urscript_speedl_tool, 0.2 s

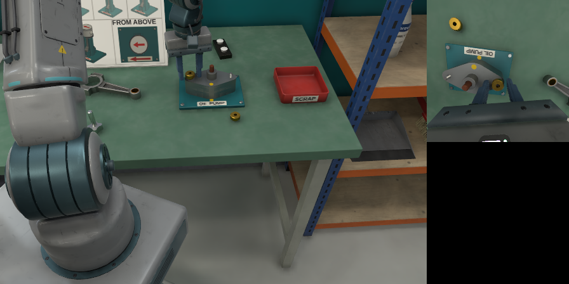R -62 554 781, 0 100 0, -96 0 -28, 38. Base. Camera 625, 0 73 69, 100 0 0

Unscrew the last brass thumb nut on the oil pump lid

speedl(in_tool([0.000, 0.000, 0.000, 0.03, 0.02, 1.94]), a=5)
rq_move(166)
set_base([0.000, 0.000, 0.00])
